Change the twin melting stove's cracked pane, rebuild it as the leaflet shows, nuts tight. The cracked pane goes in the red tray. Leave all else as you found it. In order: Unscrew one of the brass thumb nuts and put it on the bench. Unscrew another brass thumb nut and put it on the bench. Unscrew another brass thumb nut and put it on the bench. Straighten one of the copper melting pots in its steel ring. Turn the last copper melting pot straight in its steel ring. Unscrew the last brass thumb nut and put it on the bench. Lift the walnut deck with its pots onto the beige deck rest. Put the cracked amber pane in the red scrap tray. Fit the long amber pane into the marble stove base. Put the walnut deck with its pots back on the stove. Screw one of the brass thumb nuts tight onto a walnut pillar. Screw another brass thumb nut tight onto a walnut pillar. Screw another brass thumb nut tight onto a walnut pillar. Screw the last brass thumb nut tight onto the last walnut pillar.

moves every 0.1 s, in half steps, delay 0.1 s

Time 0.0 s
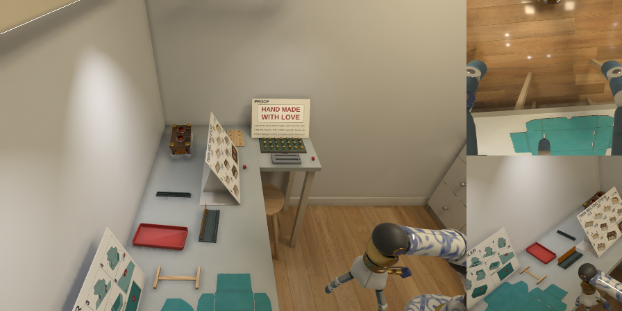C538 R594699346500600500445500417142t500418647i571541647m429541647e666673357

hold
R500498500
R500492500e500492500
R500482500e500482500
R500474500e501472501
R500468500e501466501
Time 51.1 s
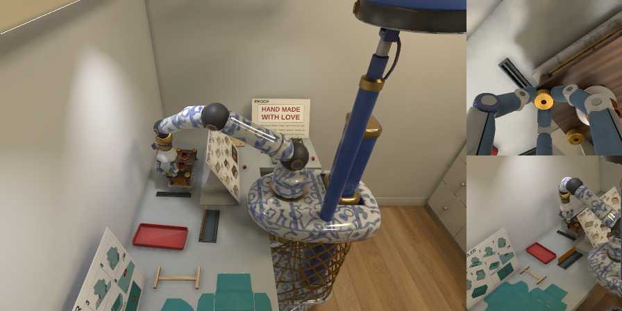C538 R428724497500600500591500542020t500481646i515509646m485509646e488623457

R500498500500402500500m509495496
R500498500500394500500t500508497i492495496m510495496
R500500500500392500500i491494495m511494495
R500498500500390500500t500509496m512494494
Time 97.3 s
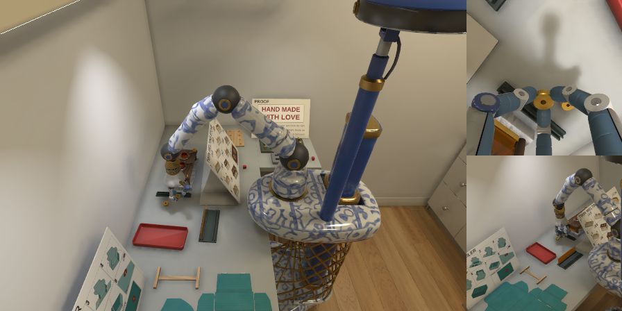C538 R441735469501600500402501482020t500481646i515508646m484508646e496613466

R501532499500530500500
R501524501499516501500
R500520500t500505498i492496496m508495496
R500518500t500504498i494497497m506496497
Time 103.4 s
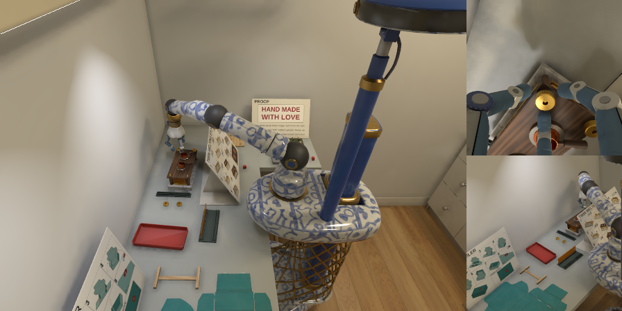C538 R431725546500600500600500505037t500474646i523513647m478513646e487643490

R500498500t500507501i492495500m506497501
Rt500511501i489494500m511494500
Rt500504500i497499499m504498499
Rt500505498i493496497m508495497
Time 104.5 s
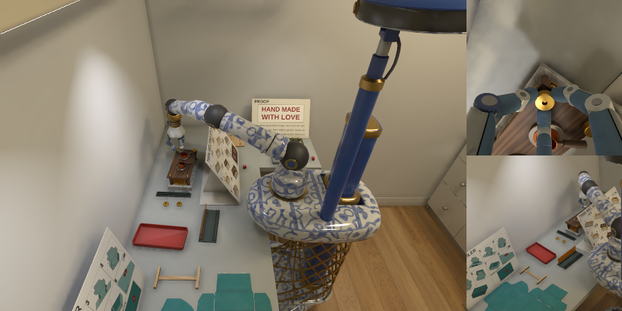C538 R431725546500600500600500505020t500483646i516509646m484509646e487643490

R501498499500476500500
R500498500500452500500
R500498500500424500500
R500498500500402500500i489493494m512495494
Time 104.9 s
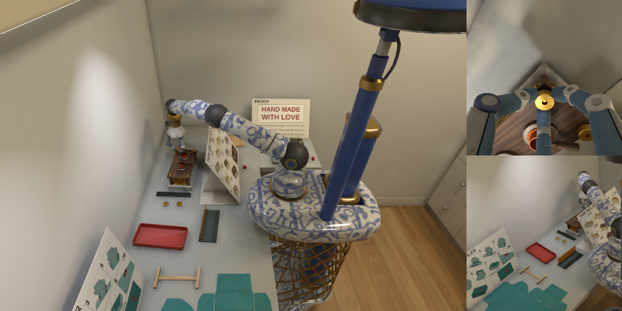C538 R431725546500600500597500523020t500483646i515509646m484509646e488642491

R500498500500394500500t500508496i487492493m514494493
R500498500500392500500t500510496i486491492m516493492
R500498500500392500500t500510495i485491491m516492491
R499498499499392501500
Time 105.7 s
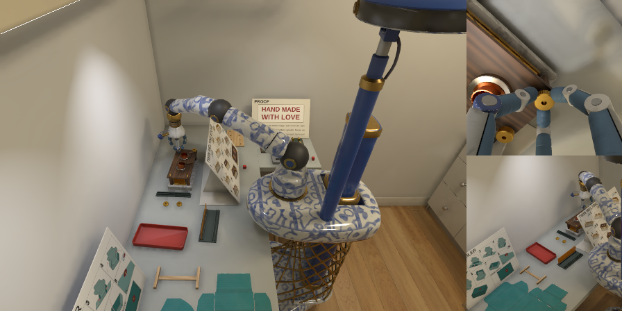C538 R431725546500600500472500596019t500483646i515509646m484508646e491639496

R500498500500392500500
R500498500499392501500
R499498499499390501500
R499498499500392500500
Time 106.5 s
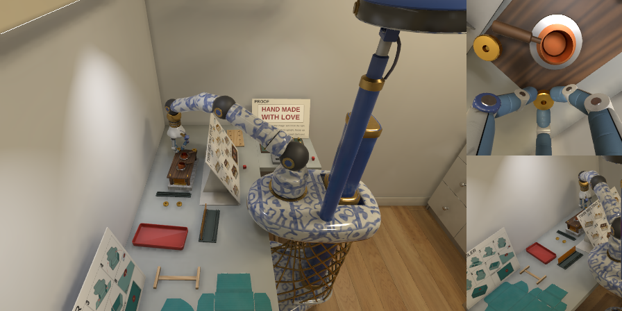C538 R431725546500600500407500464019t500482646i515508646m485508646e495638501

R499498499499390501500
R499498499499392501500
R499498499500392500500
R499498499501396501500
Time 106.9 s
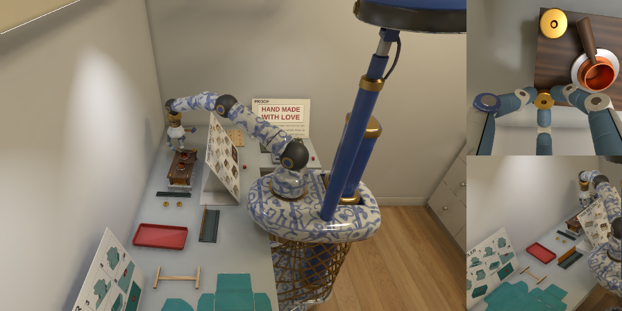C538 R431725546500600500464500407019t500482646i516507646m485508646e497638504

R499498499501416501500
R499498499500438500500i484493492m513493493
R499498499500466500500
hold
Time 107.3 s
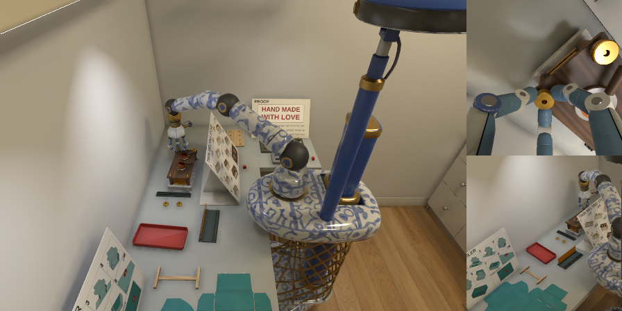C538 R431725546500600500528501404019t500482646i517508646m486509646e498638506

hold
Rt500508497i487494494m510494495
Rt500503499i495498498m503498498
Rt500499500i501500500m499500500
Rt500499500i501501500m499501500
Rt500498500i501501500m499501500
Rt500498500i501501500m498501500
Rt500497499i502502499m497502500
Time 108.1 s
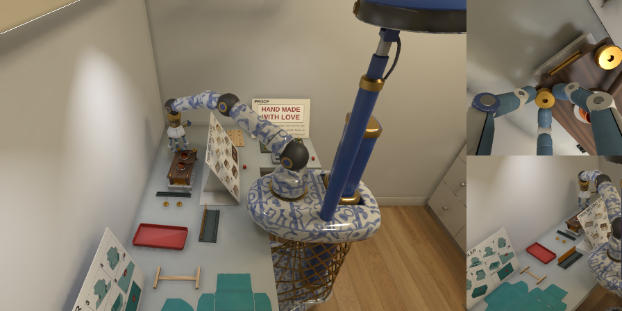C538 R431724546499600501533501406024t500480646i519509647m484510646e499638506

hold
Rm497501500
Rt500499500i501501500
R501500501500504500500t500499501i500501501m498501501
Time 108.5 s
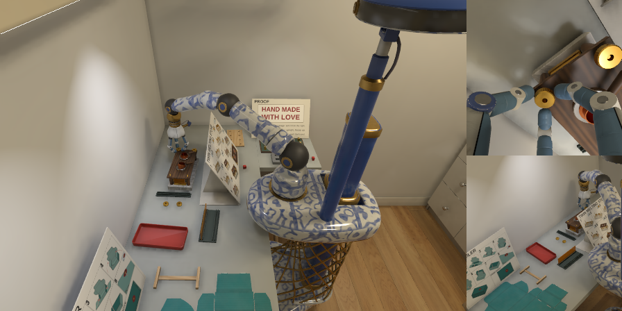C538 R431724546499600501533501405029t500477645i521511646m481511646e499638506

R501498501500524500500t500498501i500501501m498501501
R501496501499548499500
R500498500499574499500i500501500
R500500500500596500500
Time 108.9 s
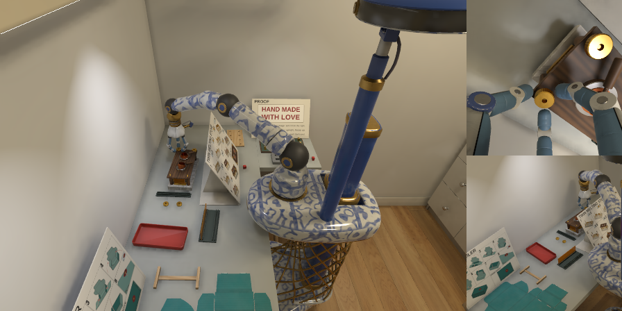C538 R431724546500600500507500400032t500476646i521512647m479512647e498638506

R500498500500606500500
R500498500500608500500
R501500501500608500500
R501500501500610500500
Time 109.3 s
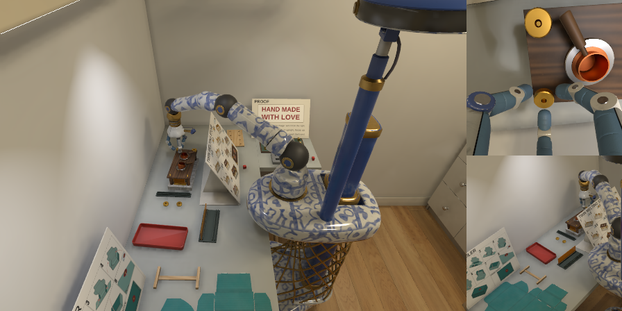C538 R431724546500600500433500426033t500476646i521512647m479512647e496638503

R500500500500608500500
R500500500500608500500
R500500500499608499500
R500498500499608499500
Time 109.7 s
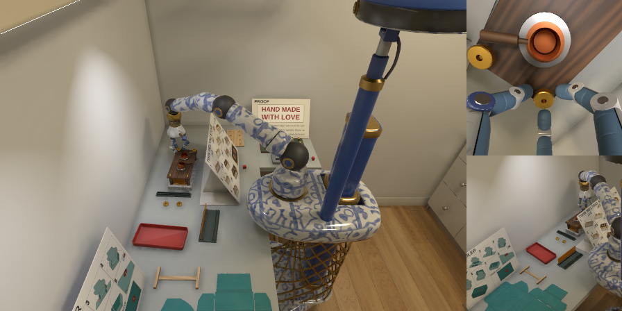C538 R431724546500600500400500501033t500476646i521512647m479512647e495638501

R500500500500608500500
R500500500500608500500
R500500500500608500500
R500500500500608500500
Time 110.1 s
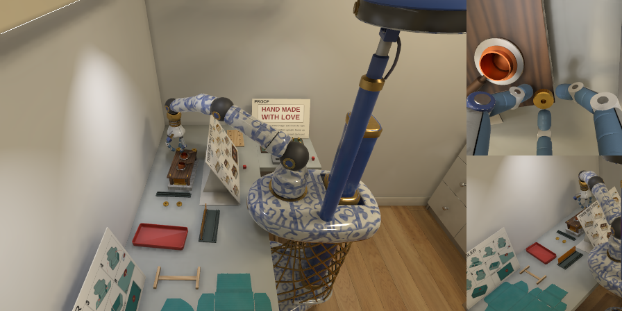C538 R431724546500600500433500574033t500476646i521512647m479512647e493639498

R500500500500608500500
R500500500500608500500
R500498500500608500500e488506481
R500498500500610500500
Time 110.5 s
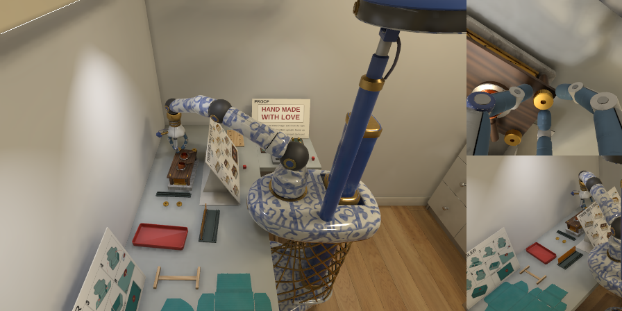C538 R431724546500600500510500600033t500476646i521512647m479512647e491640496

R500500500500608500500
R501500501500608500500
R501500499500608500500
R501500499500604500500
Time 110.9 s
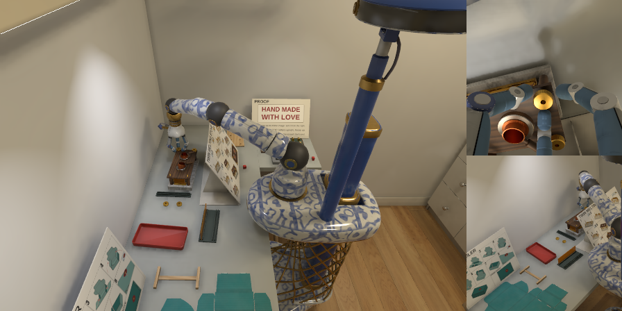C538 R431724546499600500580501560033t500476646i521512647m479512647e489641492

R500500500501586499500
R500502500500562500500t500502500i498499500m503498500
R500502500500532500500t500508500i493496500m505497500
Rt500510500i491495500
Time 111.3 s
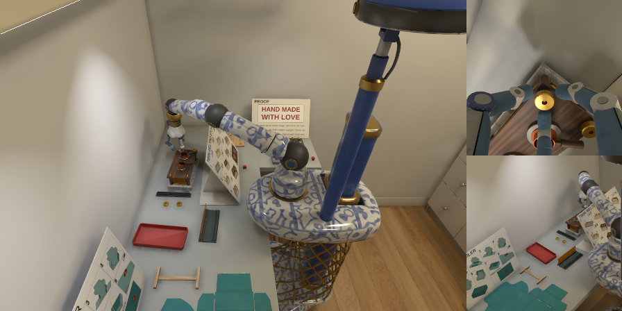C538 R431724546499600500600501506031t500477646i520512647m480512647e488642490

Rt500504500i495497500m505497500
Ri499499500m502499500
Rt500503498i495497497m506496497
Rt500508497i491495495m510494495
Rt500507497m509495495
R500500500500496500500i493496496
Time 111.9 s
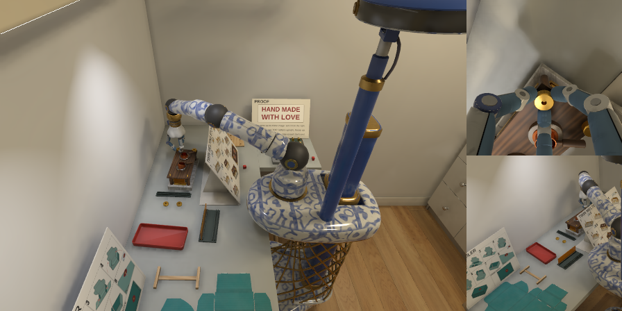C538 R431724546500600500600500505020t500482647i515509647m484510647e487642490

R500500500500478500500m508495496
R500500500500454500500
R500498500500424500500
R500498500500402500500
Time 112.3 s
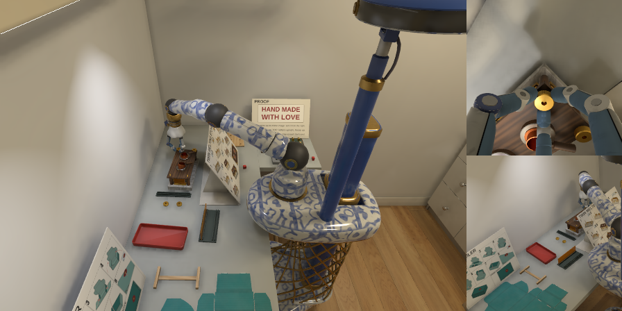C538 R431724546500600500595500531020t500482646i515510646m483509647e488642491

R500498500500394500500t500507497i492494496m511496495
R500498500500392500500t500508496i491493495m512495494
R500500500500392500500t500509496i491492495
R501500501500392500500
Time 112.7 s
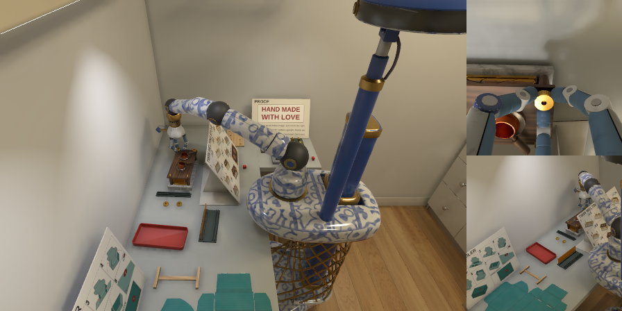C538 R431724546500600500543500590020t500482646i514509646m483509646e489641493

R501498501500390500500
R500498500500390500500
R500498500500392500500
R500498500500392500500
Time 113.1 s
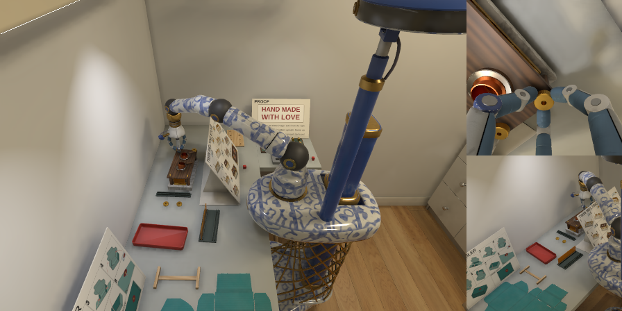C538 R431724546500600501462499593020t500482646i515509646m484508646e491639496

R501500501500392500500
R501500501500392500500
R499498501500392500500
R499498501500392500500
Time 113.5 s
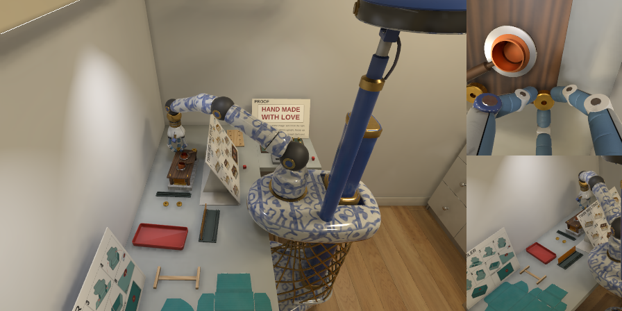C538 R431724546500600501406499535020t500482646i515509646m484509646e493638498

R499500501500392500500
R500500500500390500500
R500498500500390500500m510496496
R499498501500392500500e504502507
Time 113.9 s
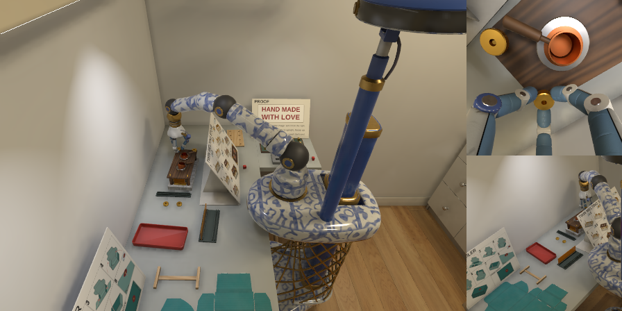C538 R431724546500600500411500454020t500482646i515508646m484509646e495638502

R499500501500392500500
R499500501500392500500
R499500501500392500500
R497500500500396500500
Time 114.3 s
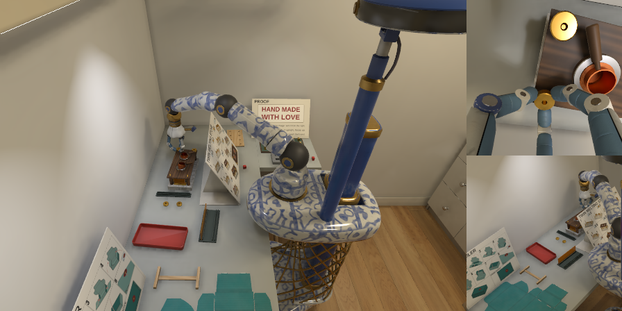C538 R431724546500600500474500403020t500482646i516509646m485509646e497638504

R499500499500414500500
R499500499500438503500
R500500500499468501500
R500500500500490500500
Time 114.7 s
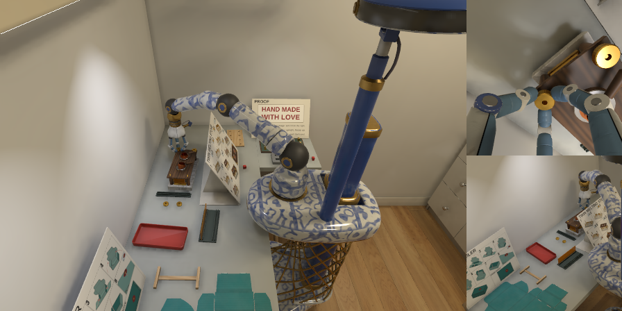C538 R431724546499600500531500405020t500483646i516509646m485510646e498638506

R497500500
Rt500507497i491493495m509495496
Rt500508496i490492494m510494495
Rt500506497i492494496m508495496
Rt500502499i497498499m503498499
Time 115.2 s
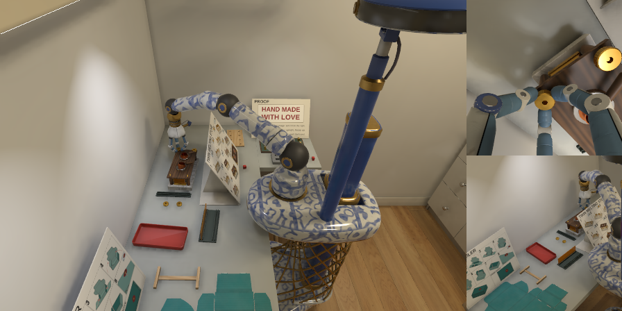C538 R431724546500600500533500406020t500483646i516509646m485510647e498639506

Rt500499500i500501500m499500500
Rt500499500i501501500m499501500
Rt500498500i501501500m498501500
Rt500497500i501501500m498501500
Rt500495500i503502499m496502500
Ri504502499
Ri503501500m497501500
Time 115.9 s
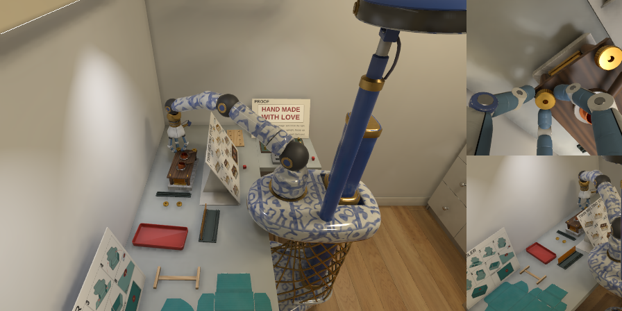C538 R431724546500600500533500405029t500478646i519511647m481512647e498639506

Ri501501500
R501498499500504500500
R501498499500524500500
R500496500500548500500
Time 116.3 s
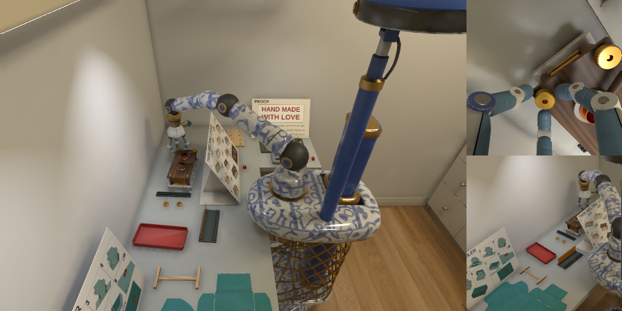C538 R431724546500600500529500404033t500476646i521513646m479512647e498638506

R500496500500574500500
R501498501500598500500
R500500500500606500500
R500500500499608499500
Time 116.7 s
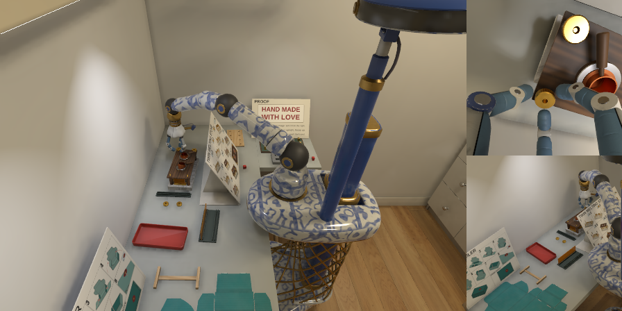C538 R431724546499600500468500405033t500476646i521513646m479512647e497638504

R500500500499608499500
R500500500500608500500
R500498500500608500500
R500498500500608500500
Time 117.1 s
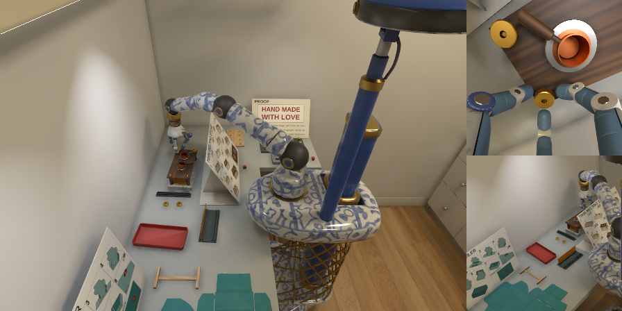C538 R431724546500600500408500460033t500476646i521513646m479512647e495638502

R500500500500610500500
R500500500500608500500
R501500501500608500500
R500500500500608500500
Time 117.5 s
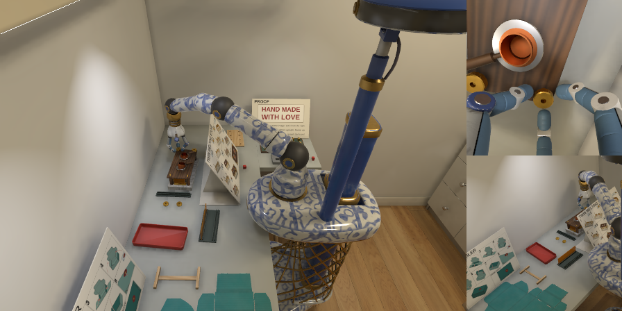C538 R431724546500600500409500541033t500476646i521513646m479512647e493638499

R501500499500608500500
R500500500500608500500
R500500500500608500500
R501500501500608500500
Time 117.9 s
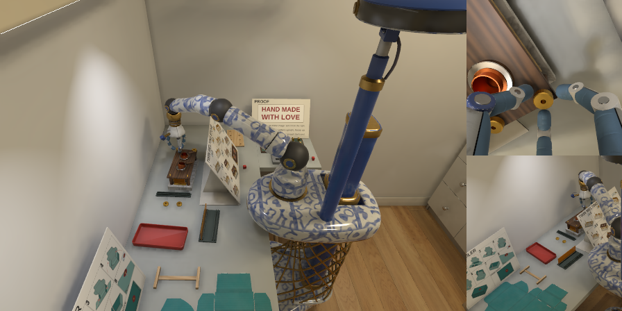C538 R431724546500600500469500595033t500476646i521513646m479512647e491639496

R500500500500608500500
R500500500500608500500
R500498500500608500500
R500498500500608500500
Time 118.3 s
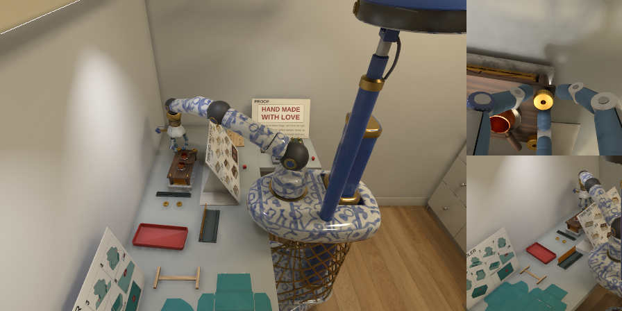C538 R431724546500600500549500587033t500476646i521513646m479512647e490640494

R500500500500608500500
R500502500500604500500
R501502499500586500500
R500500500500562500500t500502500i498498500m503498499
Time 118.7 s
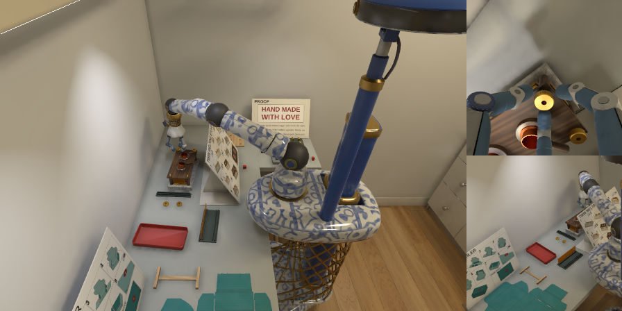C538 R431724546500600500597500526033t500476646i521513646m479512647e488642492

R500500500500532500500t500507500i493496500m505497499
Rt500510500i491495500m505497500
Rt500504500i496498500
Rt500499500i498499500m499500500
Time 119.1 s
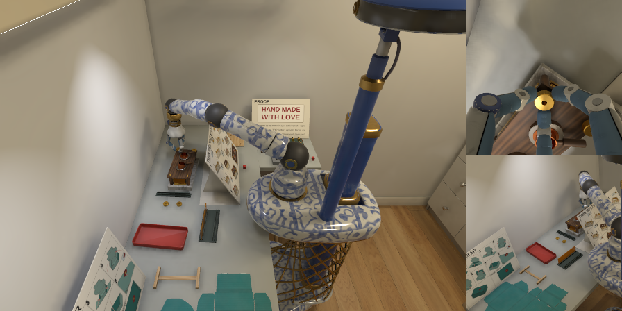C538 R431724546499600500600501505022t500482647i516510647m483510647e488642491

Rt500502499i496497498m504498498
Rt500507497i492495496m508495496
Rt500510496i489493494m511494495
R500500500500496500500
R500500500500478500500
R500500500500452500500
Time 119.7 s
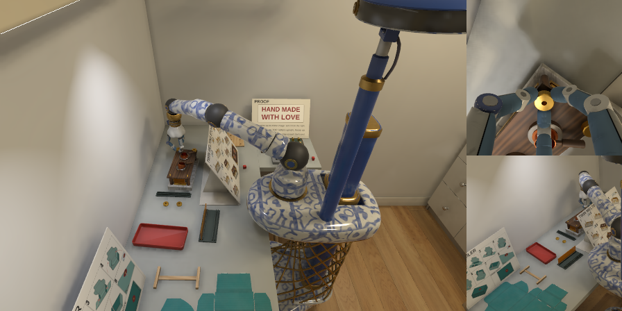C538 R431724546500600500600500509019t500483646i515509646m484509646e488642491

R500498500500424500500
R500498500500402500500
R500500500500394500500
R500500500500392500500e505496503
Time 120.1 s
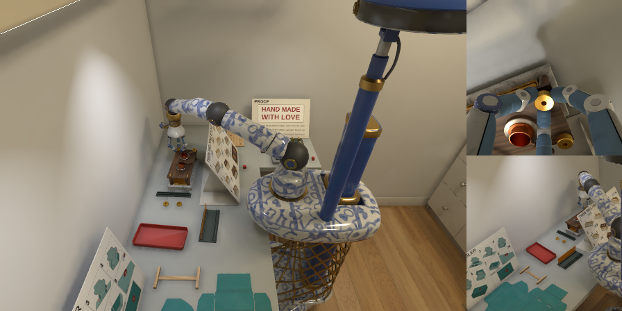C538 R431724546500600500576500565019t500483646i515509646m483509646e489641493

R500500500500392500500
R501500501500390500500
R501500501499392501500
R501500501499392501500
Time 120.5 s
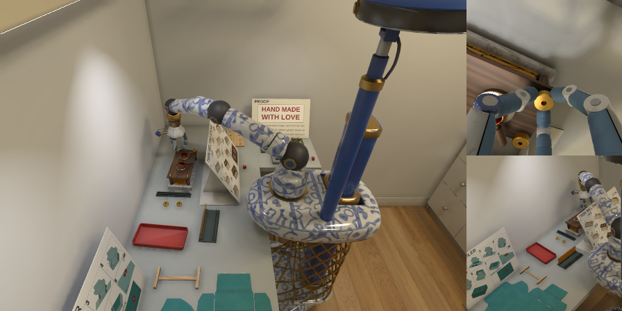C538 R431724546500600500503500600019t500483646i515509646m483509646e490640494

R501498501500392500500
R500500500500392500500
R500500500500390500500
R500500503500390500500
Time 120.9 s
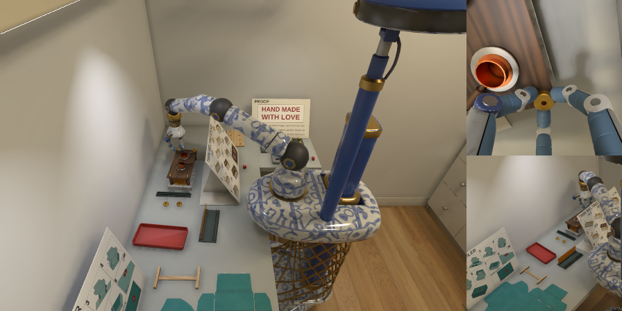C538 R431724546500600500428500570019t500482646i515509646m484509646e492639497

R500500503500392500500
R499500501500392500500
R499500501500392500500
R499500501499392501500
